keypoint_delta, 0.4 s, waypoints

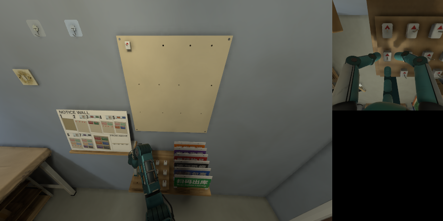R -171 697 388, 0 100 0, 85 0 -53, 37, tips 0 -27 152, 23 14 152, -23 13 152. Base. Head 86 33. Camera 734, 0 54 84, 100 0 0

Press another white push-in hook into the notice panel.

R500516502496500503504501498t500500500i500500499m500500500 B500500500
